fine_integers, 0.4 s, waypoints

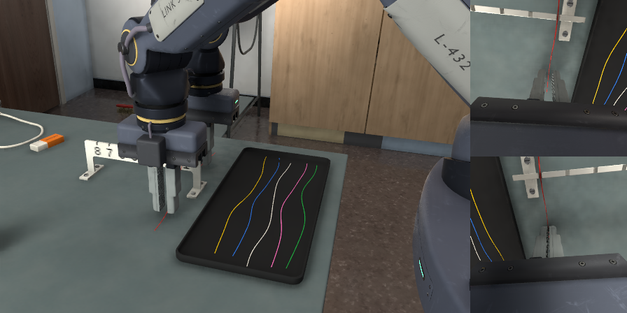R 532 -86 872, 0 -1 -100, 100 0 0, 2. L 532 73 872, -1 0 -100, -100 0 1, 11. Base. Camera 287 592 1215, 24 -87 -43, -96 -28 2
53196,-8601,87153,22145,22232,-81,217,53175,7294,87170,22222,-22163,-111,1054,0,0,0

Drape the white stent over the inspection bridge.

53182,-8627,87229,22135,22237,-70,1074,53172,7302,87228,22223,-22163,-91,1082,15,-23,3
